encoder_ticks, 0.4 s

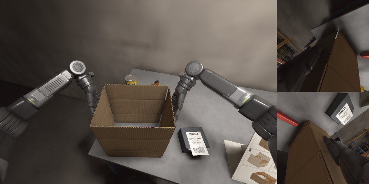R joints 65 32 -70 77 114 -95 139, 423 -56 234, -28 92 -28, -50 -39 -77, 23, tips 56 104 74, 26 137 103, 4 146 110, -17 144 98, -39 120 89. L joints 52 44 -52 83 110 -102 138, 412 162 227, -16 -95 -27, 56 -32 77, 23, tips 56 -104 74, 26 -142 99, 5 -142 113, -18 -140 103, -40 -122 87. Torso joints 373. Base. Head 5 47. Camera 73 8 705, 68 6 -73, 9 -100 0
2792,2410,1254,2922,3349,967,3627,23,56,104,74,26,137,103,4,146,110,-17,144,98,-39,120,89,2642,2550,1457,2987,3297,893,3622,23,56,-104,74,26,-142,99,5,-142,113,-18,-140,103,-40,-122,87,373,0,0,2048,2106,2582

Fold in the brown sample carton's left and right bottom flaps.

2787,2422,1261,2922,3355,965,3618,28,55,104,74,27,143,97,4,153,102,-17,145,97,-40,123,85,2635,2562,1464,2987,3304,894,3612,28,56,-104,74,26,-143,97,4,-150,106,-18,-144,98,-40,-124,84,373,0,0,2048,2105,2582
